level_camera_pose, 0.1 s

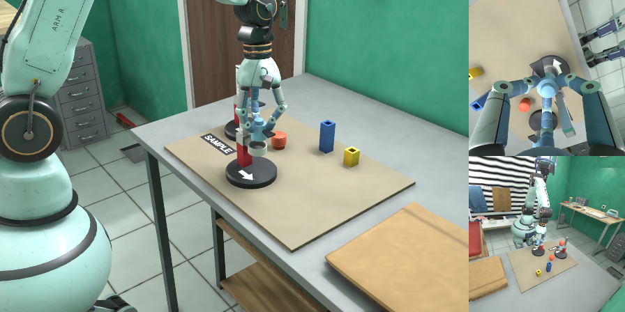R 39 486 941, 1 99 -16, -94 7 34, 30, tips 0 -22 146, 21 12 146, -20 12 146. Base. Camera 639, -2 52 86, 100 3 0
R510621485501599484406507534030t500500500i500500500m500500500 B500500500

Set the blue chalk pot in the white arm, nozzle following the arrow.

R509623484501599486407506535015t500517493i480487488m521489488
